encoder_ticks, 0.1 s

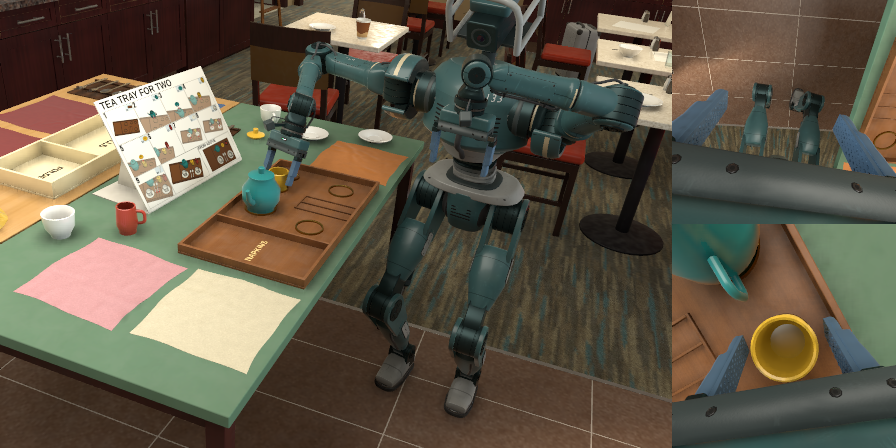R joints 86 105 -98 130 -112 61 -141, 345 -437 43, 40 -6 -92, -15 -99 0, 78. L joints 120 28 -94 99 -62 96 -109, 408 84 259, 0 0 -100, 0 -100 0, 110. Torso joints 330. Base. Camera 1682 444 810, -77 -40 -49, -49 87 8
3022,3246,937,3529,777,2743,441,78,3412,2372,982,3174,1338,3144,810,110,330,0,0,2048

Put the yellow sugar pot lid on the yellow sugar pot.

3040,3295,999,3567,836,2802,412,78,3412,2372,982,3174,1338,3144,810,110,330,0,0,2048
